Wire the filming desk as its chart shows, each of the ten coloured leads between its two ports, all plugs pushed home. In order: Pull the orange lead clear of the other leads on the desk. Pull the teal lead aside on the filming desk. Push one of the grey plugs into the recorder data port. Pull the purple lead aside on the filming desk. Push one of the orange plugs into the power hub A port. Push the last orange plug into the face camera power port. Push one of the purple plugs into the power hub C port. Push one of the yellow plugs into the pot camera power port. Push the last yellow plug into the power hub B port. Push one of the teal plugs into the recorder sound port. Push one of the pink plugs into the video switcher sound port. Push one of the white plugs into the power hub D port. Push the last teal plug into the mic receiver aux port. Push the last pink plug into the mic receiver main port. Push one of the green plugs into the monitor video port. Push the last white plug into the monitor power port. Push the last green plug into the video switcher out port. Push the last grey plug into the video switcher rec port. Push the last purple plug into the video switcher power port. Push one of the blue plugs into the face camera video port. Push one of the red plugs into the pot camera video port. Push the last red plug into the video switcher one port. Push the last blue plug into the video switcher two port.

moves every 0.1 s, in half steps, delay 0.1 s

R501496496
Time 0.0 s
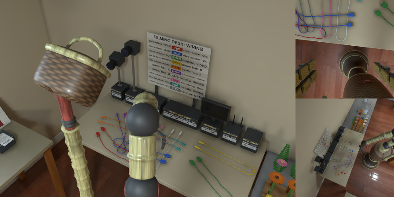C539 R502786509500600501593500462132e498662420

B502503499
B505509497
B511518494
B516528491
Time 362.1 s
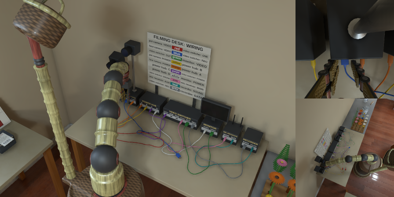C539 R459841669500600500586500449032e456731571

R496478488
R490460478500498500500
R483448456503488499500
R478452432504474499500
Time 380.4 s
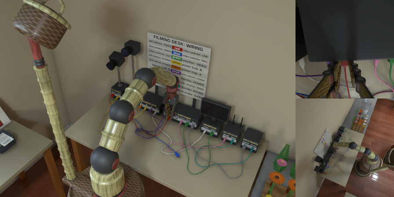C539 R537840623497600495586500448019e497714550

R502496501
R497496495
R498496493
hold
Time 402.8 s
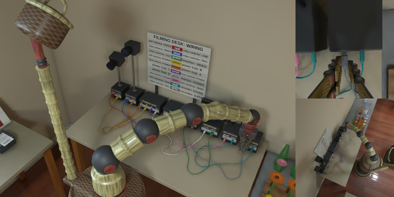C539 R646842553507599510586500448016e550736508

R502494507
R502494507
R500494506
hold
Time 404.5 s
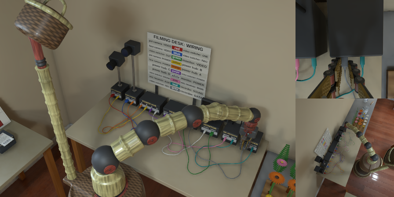C539 R647842555506599509586500449016e551739509

hold
R497494501
hold
R501496504
R503496509
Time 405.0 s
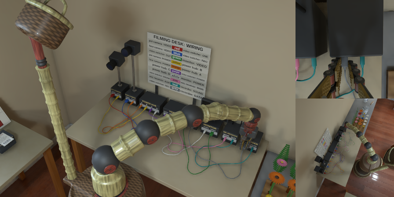C539 R647842555506599509586500449016e551739509

R506496515
R509496518
R507496517
R503496509
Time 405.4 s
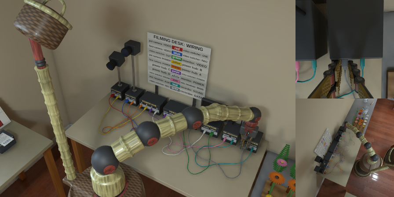C539 R647842556505600508586500449016e552743510

R499496502
R496496494
R494496494
hold
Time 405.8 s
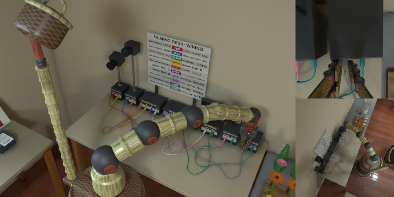C539 R647842556506599510586500449016e551739509

hold
hold
hold
R493494496500500500513
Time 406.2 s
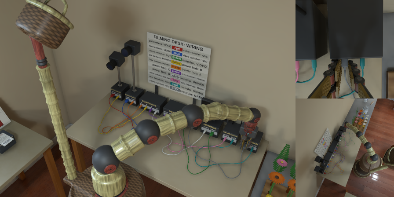C539 R647842556507599510586500449016e551739509

hold
hold
hold
hold
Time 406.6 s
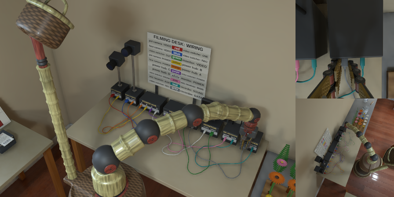C539 R647842555506599510586500448023e550738509

R498496499
hold
hold
R493484496
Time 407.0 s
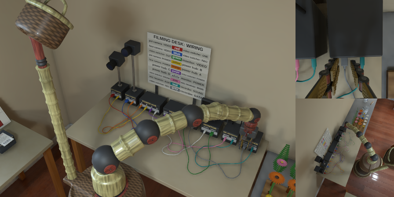C539 R647842555506599510586500448029e551739509

R489464488
R483442475
R475428462
R468424450497500501500
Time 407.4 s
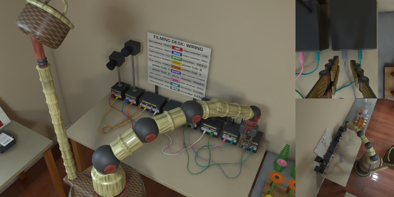C539 R644832550507599510586499448029e547726505

R463426439
R456432429494500504531
R449434418491500508500
R447438417489498507500
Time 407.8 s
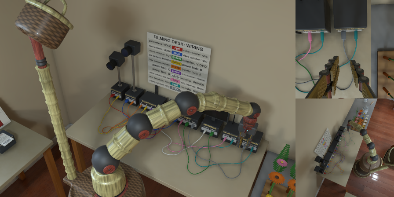C539 R635817535505600507586499448029e540708498

R450442420490500505500
R458454436492500506500
R471466455494500506500
R483480473
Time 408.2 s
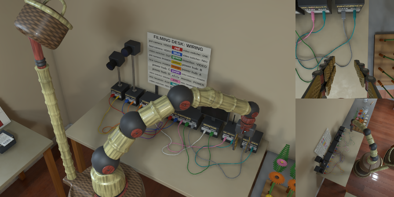C539 R626807521502600502586499449057e533697491

R491492489
hold
hold
hold
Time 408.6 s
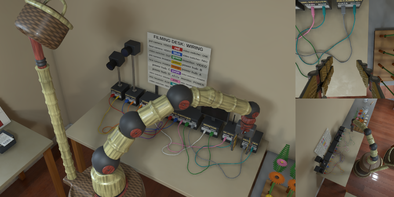C539 R625807520501600501586500449060e532696491

hold
hold
R497498501
hold
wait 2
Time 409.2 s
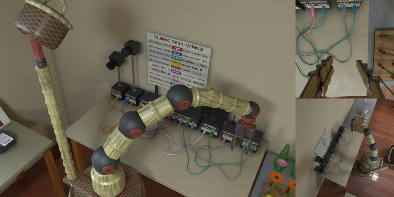C539 R626807520501600501586500449060e533696491

hold
hold
hold
hold
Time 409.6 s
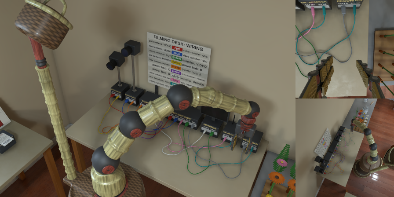C539 R625807520501600501586500449060e533696491

hold
hold
hold
hold
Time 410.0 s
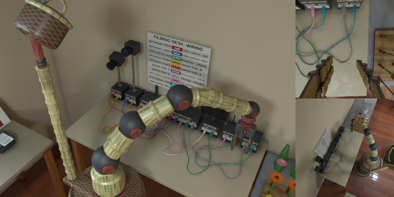C539 R626807520501600501586500449060e533696491

done
